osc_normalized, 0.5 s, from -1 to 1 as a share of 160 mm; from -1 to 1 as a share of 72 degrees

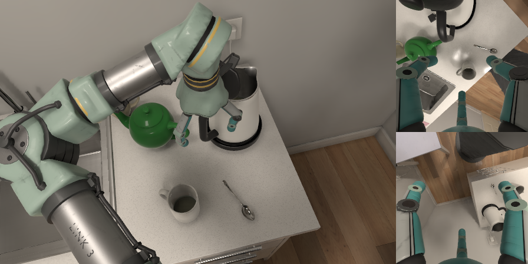R 383 16 469, 0 0 -100, 0 100 0, 142, tips 0 -82 147, 71 41 147, -71 41 147. L 384 457 282, 5 6 -100, 35 -94 -4, 102, tips 0 59 146, 51 -30 147, -51 -30 147. Camera 112 255 790, 41 33 -85, 54 -84 -7

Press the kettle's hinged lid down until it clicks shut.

[0.000, 0.000, 0.000, 0.000, 0.000, 0.000, -1.00, 0.000, 0.000, 0.000, 0.000, 0.000, 0.000, 0.000, 0.000, 0.000, 0.606, -0.021, 0.234, 0.031, -0.093, -0.050, -0.45, 0.000, 0.000, 0.000, 0.000, 0.000, 0.000, 0.000, 0.000, 0.000]
